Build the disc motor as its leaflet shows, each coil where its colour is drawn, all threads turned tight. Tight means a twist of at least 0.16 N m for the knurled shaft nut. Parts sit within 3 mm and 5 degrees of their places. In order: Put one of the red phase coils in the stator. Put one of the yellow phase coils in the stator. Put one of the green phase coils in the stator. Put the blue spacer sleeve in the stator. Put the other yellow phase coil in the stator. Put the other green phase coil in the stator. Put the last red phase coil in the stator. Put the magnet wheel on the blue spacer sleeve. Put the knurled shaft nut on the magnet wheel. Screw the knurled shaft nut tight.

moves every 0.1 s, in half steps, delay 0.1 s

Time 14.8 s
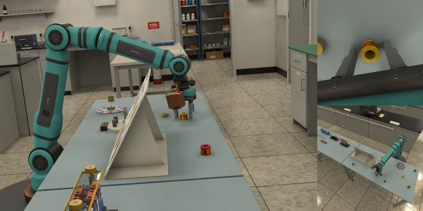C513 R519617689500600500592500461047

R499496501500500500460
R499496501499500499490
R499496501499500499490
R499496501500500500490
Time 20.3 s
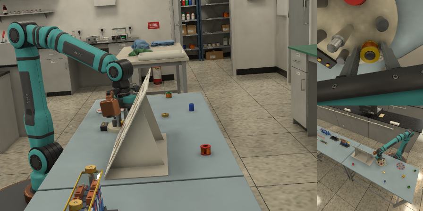C513 R457613660500600500588500453044

R497456503500498500500
R498424507500486500500
R504404516500474500500
R509396535500462500500
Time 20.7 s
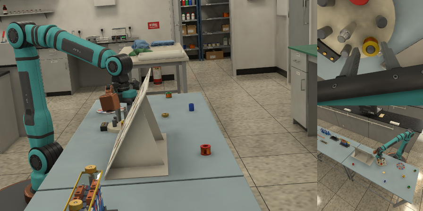C513 R457604661500600500591500458044

R516398557500456500511
R524412580500452500500
R528428598500452500500
R534446612501452499500
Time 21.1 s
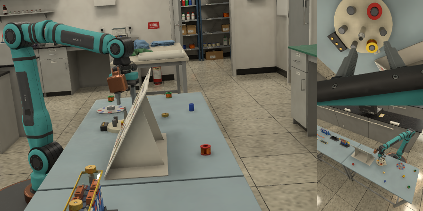C513 R461589672500600499599500483055

R536460624501450499500
R541470631501450499500
R540480636501450499500
R542490638501452499500
